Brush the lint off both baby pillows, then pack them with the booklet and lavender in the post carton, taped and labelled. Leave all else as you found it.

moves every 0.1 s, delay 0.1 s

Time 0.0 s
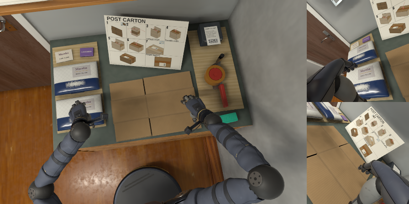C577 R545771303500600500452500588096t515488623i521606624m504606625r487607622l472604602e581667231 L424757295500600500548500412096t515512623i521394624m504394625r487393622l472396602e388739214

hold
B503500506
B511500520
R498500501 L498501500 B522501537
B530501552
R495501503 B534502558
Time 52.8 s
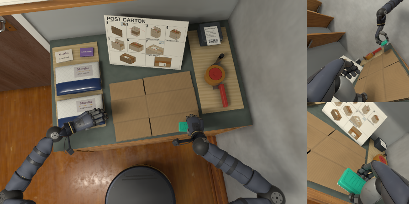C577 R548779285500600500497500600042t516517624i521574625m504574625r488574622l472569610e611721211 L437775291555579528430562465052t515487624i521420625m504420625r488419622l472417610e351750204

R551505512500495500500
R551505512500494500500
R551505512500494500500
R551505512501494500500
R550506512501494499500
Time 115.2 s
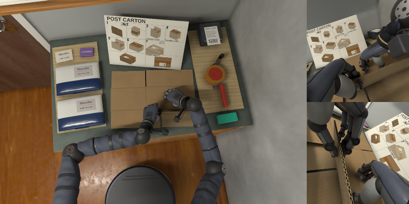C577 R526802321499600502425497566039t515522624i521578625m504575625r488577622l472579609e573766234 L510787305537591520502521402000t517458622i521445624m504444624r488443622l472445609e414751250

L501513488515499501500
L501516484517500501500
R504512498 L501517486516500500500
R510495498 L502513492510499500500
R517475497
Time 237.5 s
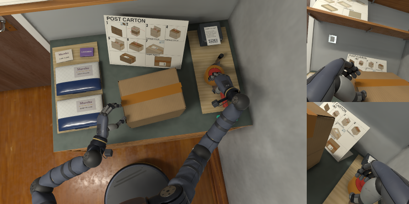C577 R576771336485597517466479592042t515518624i521575625m504575626r487576621l473578609e560772251 L464738294569549554538539416042t515482624i521425625m504425625r487424622l472422610e378761212

R482491497502463500500e520472511 L479506504489508475500
R483493497497473501500e521472508 L480507504489508475500
R486495497491484502500e517474507 L481507504488507476500
R487498498484497503500e514478505 L483508504486506478500
R488500500479507503500e514480503 L485510504484505479500
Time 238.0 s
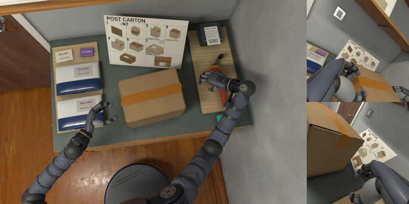C577 R566767334478597504421479558042t515518624i521575625m504575626r487576621l473578609e569758256 L454740296592520534534501406042t515482624i521425625m504425625r487424622l472422610e368763202

R490502501475515503500e510483503 L490512505482504482500
R491503500473520503500e504487506 L494514505480502486500
R491504500472521502500e503487505 L499517505477501489500
R491505500472521502500e501488507 L502520505474501491500
R491504500473522502500e497491510 L503520506473501493500
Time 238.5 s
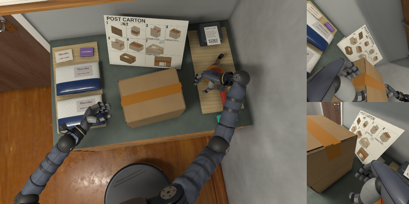C577 R560767332468589466441509580042t515518624i521575625m504575626r487576621l473578609e574749259 L450747298597500525523458412042t515482624i521425625m504425625r487424622l472422610e364759201

R491504500472521502500e497489508 L504520506472500494500
R491505499472521502500e497489509 L504521506472500494500
R492505499472521502500e497490506 L504521506473500494500
R491505498472521502500e496493508 L503520506473500494500
R492505498472521502500e495494507 L503521506472500493500
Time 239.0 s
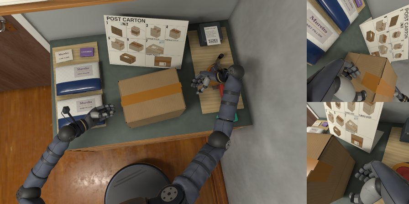C577 R554769331446562442473552581042t515518624i521575625m504575626r487576621l473578609e572744264 L452758301597500525514417445042t515482624i521425625m504425625r487424622l472422610e368755208

R491505498472521502500e495495506 L504520506473500493500
R491506497472521502500e497497504 L504520506473500494500
R491506496472521502500e499499501 L504521506473500494500
R492505496472521502500e500500500 L503519506475500494500
R492505495472521502500e502502498 L502511503484500496500
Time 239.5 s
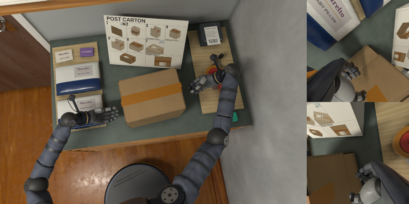C577 R548771330421528445497588548042t515518624i521575625m504575626r487576621l473578609e570742266 L454769305597500525501400495042t515482624i521425625m504425625r487424622l472422610e377753217

R491505495472521502500e505503495
R490504494472520502500e507502492
R491503494474519502500e507505491
R495502496484512501500
R499501499494504500500
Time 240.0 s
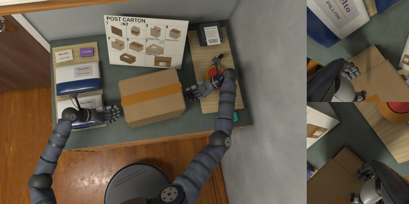C577 R542772328404502472503600497042t515518624i521575625m504575626r487576621l473578609e573743263 L454772306597500525498400509042t515482624i521425625m504425625r487424622l472422610e380753220

hold
hold
hold
hold
R500500499
hold
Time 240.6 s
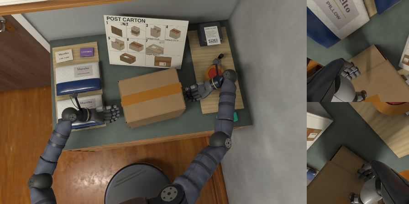C577 R542772328403500476502600492042t515518624i521575625m504575626r487576621l473578609e573744263 L454772306597500525498400508042t515482624i521425625m504425625r487424622l472422610e380753220

hold
hold
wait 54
Le503504500
Le509511499
Le513515498
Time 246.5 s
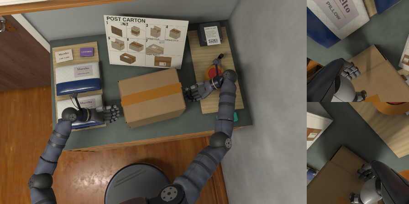C577 R542773328403500475502600492042t515518624i521575625m504575626r487576621l473578609e574744262 L454772306597500525498400508042t515482624i521425625m504425625r487424622l472422610e380753220

Le514515498
L500500501e511511499
Le506505500
hold
hold
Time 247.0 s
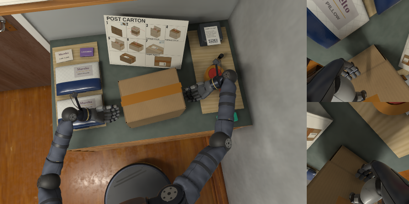C577 R542773328403500475502600492042t515518624i521575625m504575626r487576621l473578609e574744262 L454772306597500525498400509042t515482624i521425625m504425625r487424622l472422610e386759219

hold
hold
R494499499 L504500501
R489499498 L508500503
R488499497 L511499504
R489499498 L511499503
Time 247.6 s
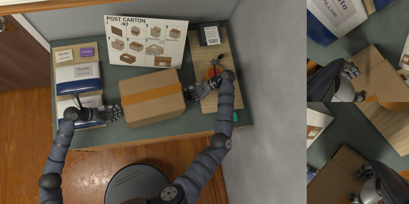C577 R539772327403500475503600492042t515518624i521575625m504575626r487576621l473578609e574744261 L457772307597500525498400508042t515482624i521425625m504425625r487424622l472422610e387759220

R489499498 L510500503
R489498498 L509499503
R492491498 L506490502
R492482498501499501500 L508481501501501500500
R493476498504499502500 L508476500504501501500
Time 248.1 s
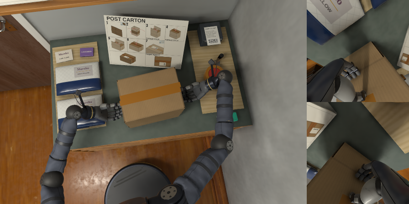C577 R536770327403500476503600492042t515519624i521576625m504575626r487576621l473578609e576745260 L459770308597500525498400509042t515482624i521425625m504425625r487424622l472422610e390758221

R493476498508499502500m500500499 L508475499508501502500
R492478497515499504500 L508477499514501503500
R493481497521499506500i500499500 L508480500521501505500m500499501
R493487497526499507500 L508485499526501506500
R492491497530499508500 L507490499530501507500
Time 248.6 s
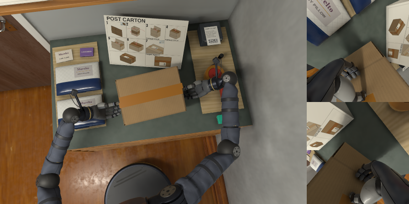C577 R536759327403500476496598518042t515519624i521576625m504575625r487576621l473578609e582743254 L459759308597500525504402483042t515482624i521425625m504425625r487424622l472422610e386757220

R491495496533499509500i500498500 L507494499534501508500
R492498496535500509500 L507497499536501509500e494516484
R493502496536500509500 L508501499536501509500m500499502e497517483
R493504496537500509500t500498500 L508504499536501508500e501519483
R492505496537500509500i500498500 L507504499536501508500
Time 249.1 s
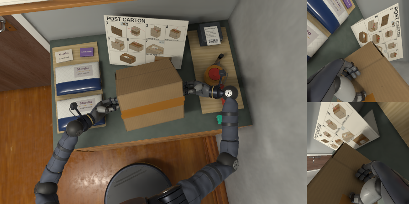C577 R535758326403500477483567572042t515519624i521575625m504575625r487576621l473578609e583755241 L458758308597500523517433428042t514482624i521425625m504425625r487424622l472422610e381765211

R492506496535499508500t500499501 L507504499536500508500
R492505496531499507500 L507503499531500507500
R492505496527499506500t501506500i500498500 L508503499526501506500t502499500
R492505497524500505500t501508499i500498500m500499500 L508502499524501505500t502499501
R492505497520500504500t501507499 L508502499521501504500m501499501
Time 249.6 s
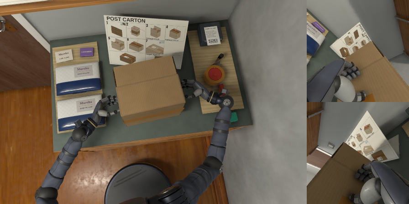C577 R535760326403500477478514597042t515517625i521574625m504575625r487576621l473578609e571772236 L458761308597500523522486404042t514482624i521425625m504425625r487424622l472422610e380771204

R492504497517500503500t500506499i500498500 L508502500517500503500
R492503498515500503500t500503500i500499500 L508502500515500503500t502500500
R492503498515500503500t500501500 L509502499514501503500
R492503497515500503500 L509501499515501503500
R492504497521500503500i500499500 L508502499520501505500
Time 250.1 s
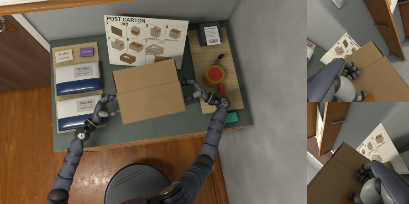C577 R534762325402500478478482596040t515520624i521575625m504574625r487576621l473578609e563778238 L457762308597501523522517404041t515481625i521425625m505425625r487424622l472422610e390780200

R492505497527500503500t500501500 L508503499526502508500m500499501e544512501
R493506498531499501500 L507504498529502512500m499499501e526502507
R493506498533499496500 L506504498529502517500e504494511
R493507497533500491500 L505505498527502521500t499500500e490489513
R494509496531500488500t501499501i500506502m500501501 L505507497523501522500e488490511
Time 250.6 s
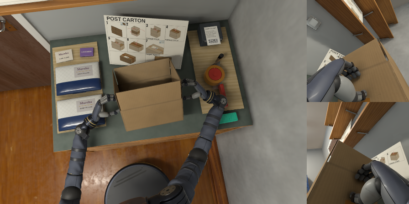C577 R534765325402511481478436574037t514520624i521569624m504574625r487576621l473578609e555779245 L456765308596512524511563423039t516481625i520429624m504425626r487424622l472422610e403784201

R495511495527500487500i501509502 L505509496520501523500i501494502
R496513496525500486500i501512502 L505511496517501523500i502491503
R496515496522500486500t500499500i501514503 L506513497515501521500i502489503m500499500
R496516496518501487500i501515503 L506515497512500519500i502487503
R495518496514500490500i502517503 L506516497509500514500i502484503m500500499
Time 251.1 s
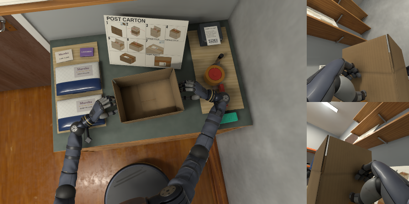C577 R535772324408539495462416540038t515519625i520567624m504575626r487576621l473578609e556776249 L455773307586539533482583447037t515481625i520434624m504424626r487424622l472422610e398781203

R495519497510499495500i502518503 L506516497508501509500i502482503
R494518498506499498500i502519503 L507515498505502505500i502480502m500501499
R494516499i503519502 L508514499502502502500i502479502
R493513499i503519501 L508511500i503478502
R493510498i503519501 L509508500i503476501
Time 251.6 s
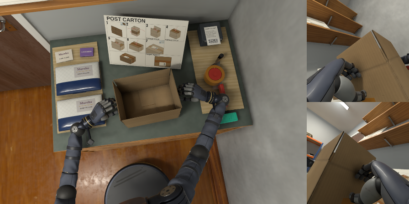C577 R536780324410545501458414530040t515518625i520571626m504575626r487576621l473578609e557776249 L454781307581545537473585455038t515481625i521432625m504425625r487424622l472422610e398781202

R493508498i503519501 L509506500i503477501
R492506499i503520501 Li503478501
Ri504520500 Li503480500
Ri504521500
Ri504522500 L512500499i503482500
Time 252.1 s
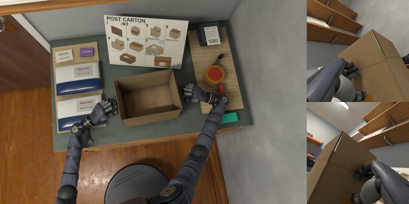C577 R536782324410545501458414530041t515518625i521572625m504575626r487576621l473578609e557775250 L453783307581545538474585455042t515481625i521424625m504425625r487424622l472422610e399782202

hold
Ri504522501
Li504484501
Ri504522501
hold
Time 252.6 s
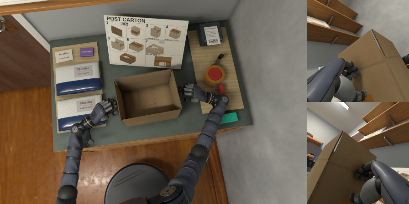C577 R536782324410544501458414530041t515518625i521574625m504575626r487576621l473578609e557775250 L453783307581545538474585455042t515481625i520424625m504425625r487424622l472422610e399782202

Ri504522500
R491502498501498498500 Li505484501
hold
R491503499
hold
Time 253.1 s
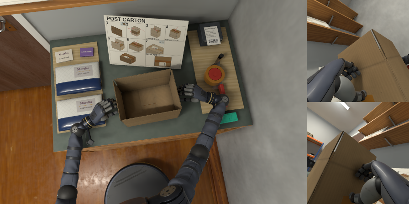C577 R536782324411545501458414529043t515518625i521576625m504575626r487576621l473578609e557775250 L453783307581544538474585455041t515481625i521425625m504425625r487424622l472422610e399782202

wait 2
Ri503518501
R493502499t500495500i503523499m500505500r500505500l500505500 L510500499t500505500i505478500m500495500r500495500l500495500
R502499501t500487500i504533496m500513500r500513500l500513499 L500498497t500514500i505468498m500487501r500487500l500487499
R511494502502498498500t500483500i504539493m500517500r500516501l500516498 L488494496501502504500t500515500i505464496m500485501r500486500l500486498e484495499
R513481500506496495500i504530492r500513500e514485506 L476488498501501510500i504471494m500490500r500490500
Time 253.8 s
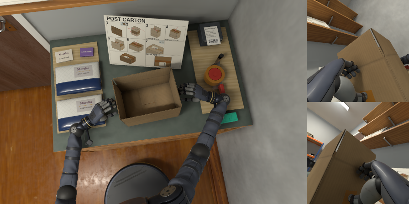C577 R538781324411545501457414529065t515510625i522597625m504584626r487585621l472588609e557774251 L451782306581545537473585455062t515489625i523407626m504416626r487416622l472413609e399782202

R513466498510495493500i500505498e522482502 L464484501502500516500i499495498r500495500
R511454496513493492500i497484505e527477500 L457479503503501520500i496514503
R508447494515492492500i496479506e528473500 L454477504503501523500i495519504
R507445493516491492500i497484504e522473504 L455481504503500525500
R506446493516491491500e520470506 L458487503503500526500i499507501
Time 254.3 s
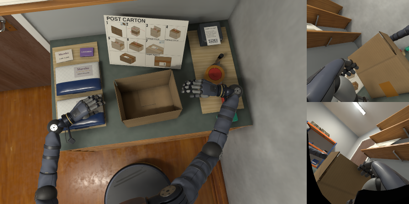C577 R544760322417556502444417504080t515500625i521598625m504593626r487594621l473593608e569763253 L430773307562568539445573460074t515497625i522405625m504410625r487409622l472407608e379771204

R503449493515491491500i500497501e518468507 L461495502503500526500
R498453491514489489500e516466507 L463501500503500525500
R488461489513487486500i500499500e513467508 L466509498503501525500
R477470488511486483500e510468507 L467515498503501526500
R466480485509484480500e506470508 L468518497503500526500
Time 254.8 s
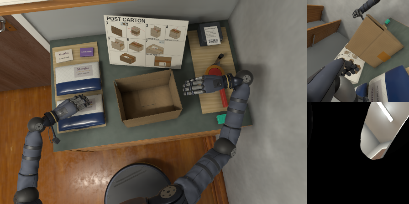C577 R542736318432573502430435469078t515500625i521593626m504593626r487594621l473593608e578746256 L408775308523587544416541463072t515497625i521409626m504410625r487409622l472407608e365757204

R458487483508482477500e501470512 L469519497504500526500
R452492481507481476500e493474518 L469519497504500526500
R450495481506481475500e483479525 L472517497503500524500
R451496482506482476500e476485527 L483510498502500514500
R455496483506484478500e475482526
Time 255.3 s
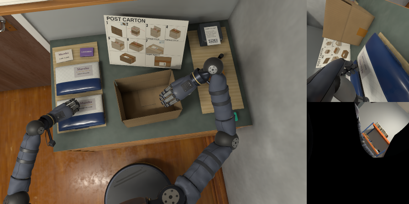C577 R520731308471596497426476437078t515500625i521593625m504593626r487594621l473593608e576731265 L391784306483585549406501465072t515497625i521409626m504410625r487409622l472407608e358751201

R470497488504489485500e483483517 L500500500
R488498495
hold
hold
hold
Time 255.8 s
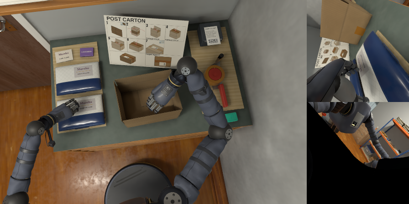C577 R510730304489599499432492427078t515500625i521593625m504593626r487594621l473593608e569725272 L390784306482585549406500465072t515497625i521409626m504410625r487409622l472407608e358750201

hold
hold
L499500500
R500500500
hold
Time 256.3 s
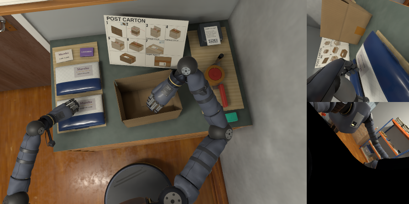C577 R510730304489599499432491427078t515500625i521593625m504593626r487594621l473593608e569725272 L390785306482585549406501465072t515497625i521409626m504410625r487409622l472407608e358750201

hold
hold
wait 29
R479502487508494497500e499492502 L501513499499500501500
R457504475516488494500e494487506 L502525497
R449505470518486493500e483489513 L503524492498500499500
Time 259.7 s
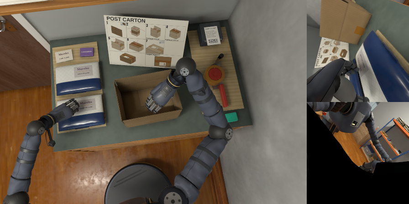C577 R507731302490599503435496424078t515500625i521593625m504593626r487594621l473593608e569724273 L390787307481585549406500465072t515497625i521409626m504410625r487409622l472407608e358751201

R449505470518486493500e472498518 L503514487497500498500
R450506470519485493500e461503522 L508507480495500498500
R451506470519485494500e455500522 L512504473492500498500
R451506470518486494500e452496520 L513503469491500498500
R451506470518486493500e445492519 L512503469491500497500t502500500i503500500
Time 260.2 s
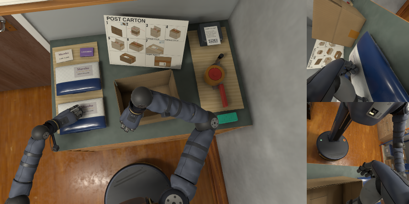C577 R480734287499593536459533415078t515500625i521593625m504593626r487594621l473593608e552722282 L394793298484589543407500464072t513497624i519409625m504410625r487409622l472407608e357754196

R451506471518486493500 L512504469491501497500
R452507472518486493500 L512503469490501497500t503500500i503500500
R453508472518486494500 L512502469490500497500
R457512471517486495500 L513503468491500497500t504500500i503500500e495497488
R464519473516487496500 L513503468491501497500i503500500m500499500
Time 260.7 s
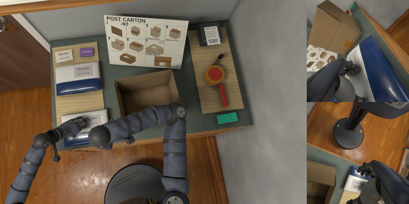C577 R453737273497575566488565425078t515500625i521593625m504593626r487594621l473593608e518716289 L400793282489595529407500464072t514497624i520410625m504410625r487409622l472407608e353754189

R472527475516487498500 L513503469490501497500i503500500
R481537477514488500500 L513503470490500498500
R489545479513489502500 L512502472492500498500t500501500
R494550479512489503500 L508501482495500498500t499500500
R496552479512489503500
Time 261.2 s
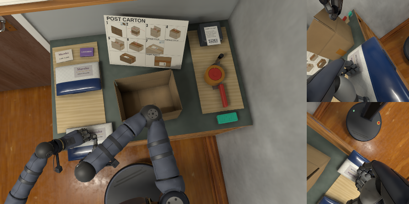C577 R438753260482553583505584447078t515500625i521593625m504593626r487594621l473593608e497719286 L407794266494599515407500464073t517497624i522410625m504409625r487409622l472407608e350754183

R496553480511490503500 Lt499500500i501499500m500500501
R496553480511490503500 Lt499500500i500499500
R496553480512489503500
R496554480512489503500
R496554480511490503500e480533480
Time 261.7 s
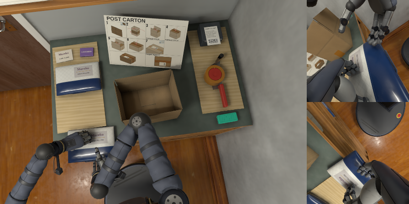C577 R435782249463532587508595469078t515500625i521593625m504593626r487594621l473593608e486732280 L408794264495599513407500464073t515497624i522409625m504409626r487409622l472407608e350754183

R496549482510490503500e489540479
R497531490506493502500e498528487 Li499500500
R499512498i500506500e502511496 Lm500501499
Ri500509499 Li498500500
Ri500511499
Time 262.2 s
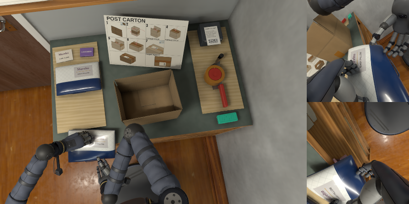C577 R433801241450516585507599485074t515500625i521586626m504593626r487594621l473593608e480747272 L408794263495599513406500465073t515497624i522409625m505409625r487409622l472407608e350754182

Ri500513498 Li498500500
R500500501i499514498
Ri499515498 Li498500500
Ri499514498 Li497500500
Ri500510498 Lm499501501
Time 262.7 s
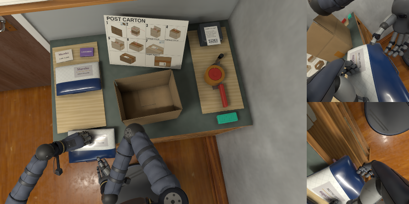C577 R433801241450517585507599485078t515500625i520593626m504593626r487594621l473593608e480747272 L408794264496599513406500465073t515497624i522409625m504409625r487408622l472407608e350754182

hold
Ri501507498
Ri501506498
Ri502505499 Li500499501m500501500
Ri502505499
Ri502504499
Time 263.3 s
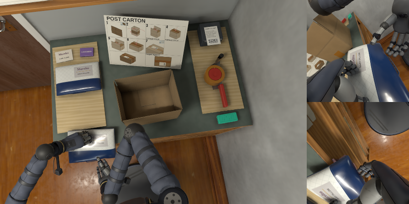C577 R433801241450517585507599484079t515500625i520596625m504593626r487594621l473593608e480747272 L408794264496599513407500465072t515497624i520410626m504410625r487408622l472407608e350754182

Li500499500m500501500
hold
Ri501505500 Li500498499
hold
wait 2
R489500498500507499500e494512490
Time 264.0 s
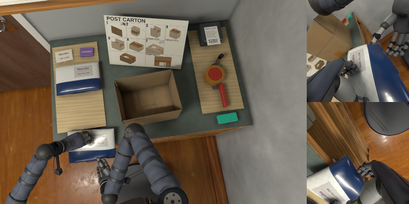C577 R433801241450517585507599484078t515500625i521594625m504593626r487594621l473593608e480747272 L408794264496599513407500464073t515497624i521409625m504410625r487408622l472407608e350754183

R478500495500514499500i500505499e489525479 Lm501500500
R476501494500515499500i500504499e490528476
R478500497500513500500i499498500e494524479
R485499504500509500500i500496501e500518487 Lm499500500
R491499511500505500500i500496501e507513495 Li500501500m499500500
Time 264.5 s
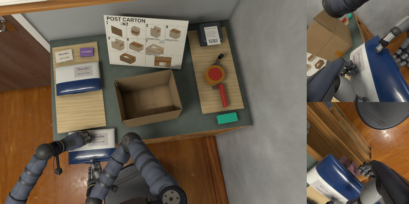C577 R424801240470518594505598483080t515500625i521597625m504593626r487594621l473593608e476758263 L408794264495599513407500464073t515497624i521408625m505410625r487408622l472407608e350754183

R494500518e513510501
R497500521e515506506
R499500522500500500500e511496511
R499500520e507491512 Li500501500
R499500513
